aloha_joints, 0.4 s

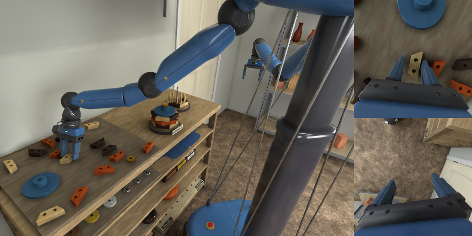R joints 5 37 75 0 -112 23, 636 -260 175, 0 0 -100, 46 89 0, 94. L joints 77 42 39 -18 -77 -103, 148 815 38, -27 16 -95, 49 87 0, 45. Torso joints 714. Base. Camera -589 555 613, 84 -21 -49, -21 -98 5
[1.346, 0.735, 0.688, -0.314, -1.337, -1.796, 0.48, 0.080, 0.653, 1.308, 0.000, -1.958, 0.400, 1.00, 0.714, 0.000, 0.000, 0.000]

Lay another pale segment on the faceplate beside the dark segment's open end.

[1.346, 0.746, 0.644, -0.316, -1.306, -1.785, 0.48, 0.080, 0.653, 1.308, -0.001, -1.958, 0.400, 1.00, 0.714, 0.000, 0.000, 0.000]
